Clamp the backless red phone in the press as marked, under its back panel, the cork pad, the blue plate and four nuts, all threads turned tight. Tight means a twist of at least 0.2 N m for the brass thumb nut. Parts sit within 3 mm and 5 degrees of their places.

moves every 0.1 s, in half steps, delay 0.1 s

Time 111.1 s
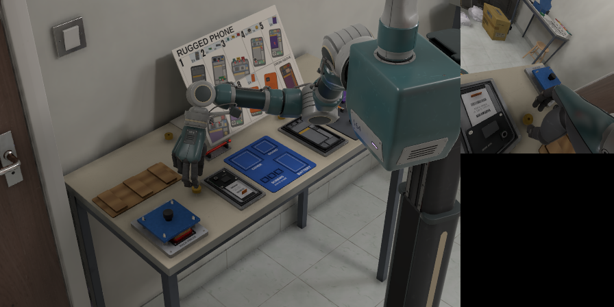C537 R470785612500600499469499405036t515521624i524572625m506572625r490540566l478539560e554751644

R502500498
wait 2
R502512498
R502524498502500498500t500505500i500498500m500498500r500500499l501500499
R503532497t500501500i500499500m501499500r499500500l501500500
R501530496r500500501
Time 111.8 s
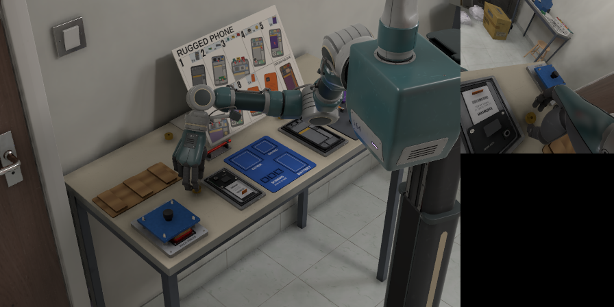C537 R470789612501600500469500405033t515523624i524571625m506571625r490540566l479539559e554751644

R500522498r500500501
R500512500
hold
R502502498e499506494
hold
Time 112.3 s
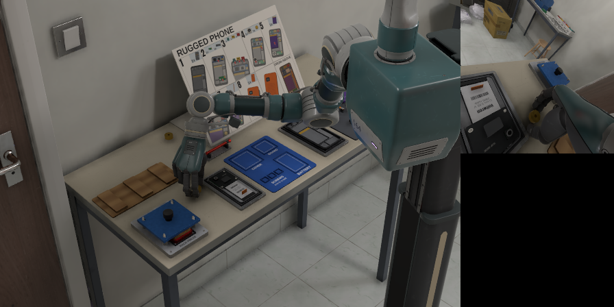C537 R470793612501600500469500405033t515522624i524571625m507571625r490540566l479539560e555752643

hold
hold
Rt500505500i500495500m500495500
hold
Ri500495500m500495500
Rt500504500i500495500m500495500
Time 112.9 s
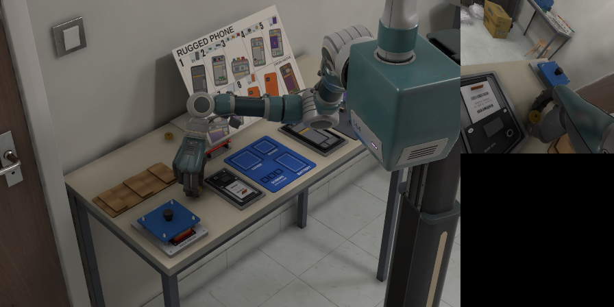C537 R470794611501600500469500405027t515526624i524568625m507567625r490540566l479539560e555753642

Rt500504500i500495500m500495500
Rt500504500i500495500m500498500
Rt500499500i500494500m500501500
Rt500504499i500498499m499498499r500500499
Rt501508498i499497499m499495498r500500498l500500498
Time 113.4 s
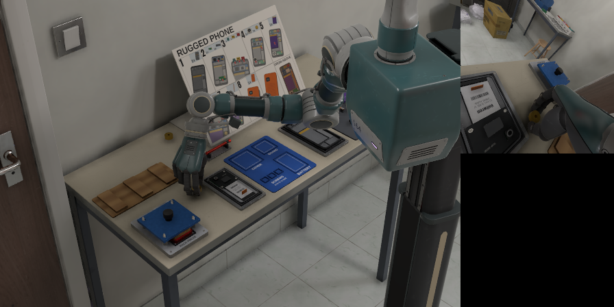C537 R470793611501600500469500405021t515527625i524562626m507564626r490540566l479539560e555753642

Rt501511497r500500497
R502494498t501508498r500500497l501500497
R502488498t501508498i499496499r500500497
R500474498r500500497l501501497
R501456496500498500500t500508498r500500497
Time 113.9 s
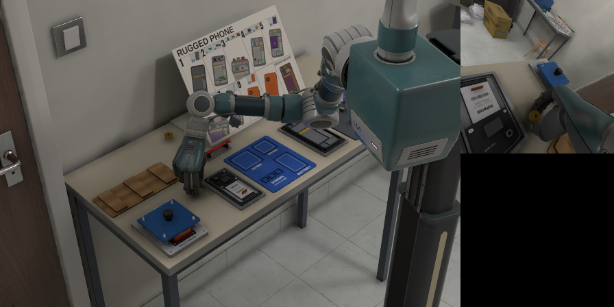C537 R470793611501600500469500405019t515529624i524562626m506563625r490540563l479539557e555753642

R496446491500490500500r500500497l500500498
R490446479500480500500r500500497l500500498
R484456470500470500500
R481470467500466500500
R481480467498466500500r500501499l500501499
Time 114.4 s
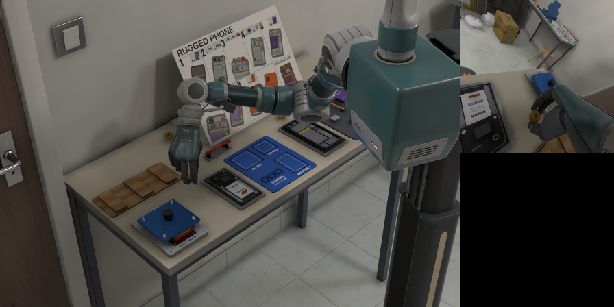C537 R468780608500600500482500402019t515529624i523562626m506563625r490540559l479540553e547749645

R481482467498466502500
R483480467498466502500i500495498l500501499
R483480467500466500500t500509498m500495498r499501499l500501499
R483484467500466500500
R481488467500466500500l500501499e443476489
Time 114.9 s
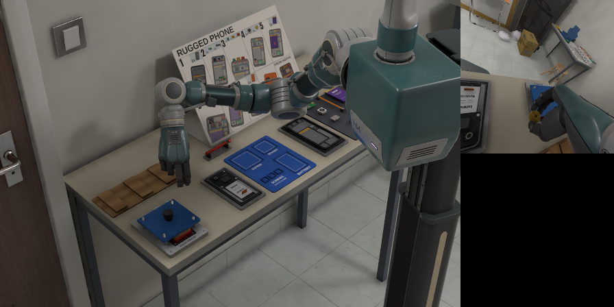C537 R462775598500600500517500401018t515529624i524562625m506563625r490541557l478541552e529745642

R483494467500468500500i499496499r500501499e448470497
R486498472500470500500t500510498e452468495
R489502475498474500500t500511497i499495498m500495498r500501499e461476493
R490502479498480502500r500502499e467482491
R493502484500486502500e477486493
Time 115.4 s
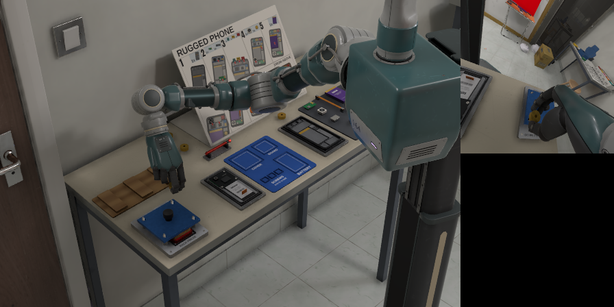C537 R457775592501600500542500409018t515529624i524562625m506563625r490542556l478542551e518739640

R498500491500492500500i499495499m500494498e484486498
R501500496500496500500e489490502
R501500496500496500500
hold
hold
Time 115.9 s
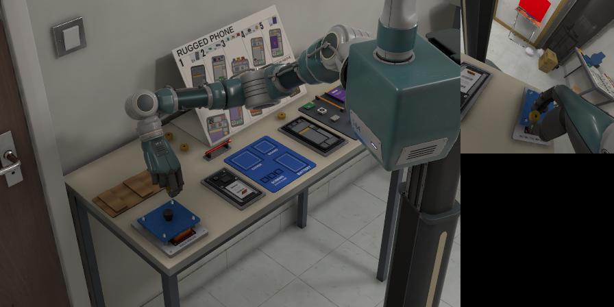C537 R456775590500600500549500413018t515529624i524562625m506563625r490543556l478542551e515736640

R502498498
hold
hold
R502512500
R502524502500498502500
R503526503
